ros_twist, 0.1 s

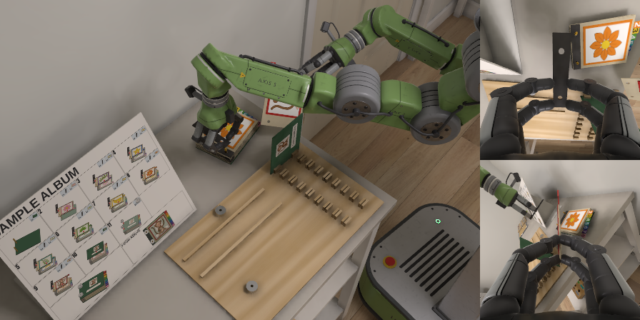R 506 263 144, 13 93 -35, 65 -35 -68, 0, tips 19 -5 145, 18 5 145, -18 6 145, -18 -5 145. L 485 568 145, 0 -1 -100, 18 -98 1, 16, tips 18 16 130, 18 -16 130, -18 -16 130, -18 16 130. Base. Camera -231 1064 1236, 47 -37 -80, -63 -78 -1

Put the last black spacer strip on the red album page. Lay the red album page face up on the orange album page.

right_twist: {linear: {x: 0.048, y: 0.131, z: -0.029}, angular: {x: 0.28, y: 0.46, z: -0.48}}
right_gripper: {position: 0.000}
right_thumb: {thumb_x: 0.000, thumb_y: 0.000, thumb_z: 0.000}
right_index: {index_x: 0.000, index_y: 0.000, index_z: 0.000}
right_middle: {middle_x: 0.000, middle_y: 0.000, middle_z: 0.000}
right_ring: {ring_x: 0.000, ring_y: -0.006, ring_z: 0.011}
left_twist: {linear: {x: 0.059, y: 0.003, z: 0.025}, angular: {x: 0.00, y: -0.01, z: 0.33}}
left_gripper: {position: 0.002}
left_thumb: {thumb_x: 0.000, thumb_y: 0.000, thumb_z: 0.000}
left_index: {index_x: 0.000, index_y: 0.000, index_z: 0.000}
left_middle: {middle_x: 0.000, middle_y: 0.000, middle_z: 0.000}
left_ring: {ring_x: 0.000, ring_y: 0.000, ring_z: 0.000}
cmd_vel: {linear: {x: 0.000, y: 0.000}, angular: {z: 0.00}}
